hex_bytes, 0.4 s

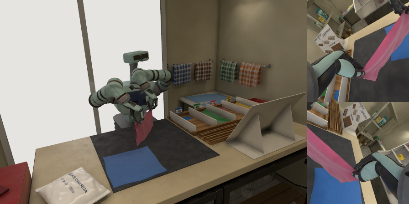R -99 402 935, 0 100 0, 94 0 -33, 0, tips 13 35 103, 17 47 104, 3 47 104. L -33 402 1123, -12 99 6, -88 -13 46, 0, tips 13 -32 105, 17 -43 106, 3 -40 105. Base. Camera 589, -2 31 95, 100 5 0

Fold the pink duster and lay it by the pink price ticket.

7F08058057FE808800FFF8008008008008008008008008008147FB8028017F77FFFFE80080080080080080080080080069A9DE926
